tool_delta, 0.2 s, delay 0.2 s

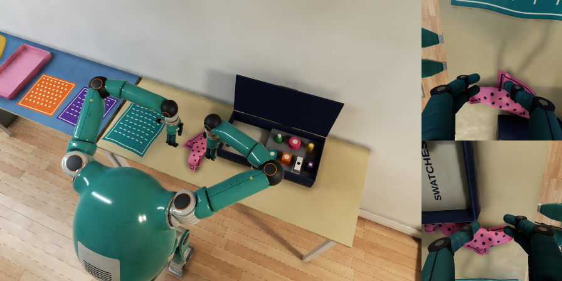R -37 1216 644, -1 100 -1, -38 -1 -93, 40, tips 0 -29 145, 12 28 146, -12 28 146. L -215 1217 718, -1 100 -2, 39 2 92, 41, tips 0 30 146, 12 -29 147, -12 -28 147. Base. Camera 1329, -4 87 50, 100 4 0

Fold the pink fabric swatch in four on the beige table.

R489512502500500500498t500502500i500498500m500498500 L496514503500500500499t500501500i500500500m500500500 B500500500
